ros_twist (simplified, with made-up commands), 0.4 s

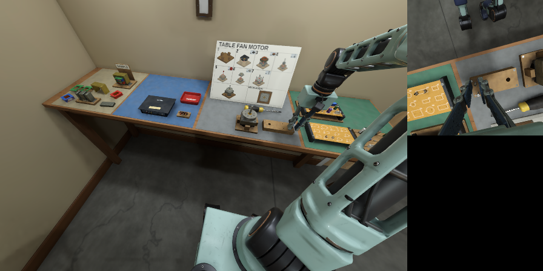R 509 -157 58, 0 1 -100, 0 100 1, 19. Base. Camera -6 152 522, 61 14 -78, 22 -98 0

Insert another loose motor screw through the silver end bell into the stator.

twist: {linear: {x: 0.000, y: -0.002, z: -0.008}, angular: {x: 0.00, y: 0.00, z: 0.00}}
gripper: {position: 0.000}
cmd_vel: {linear: {x: 0.000, y: 0.000}, angular: {z: 0.000}}
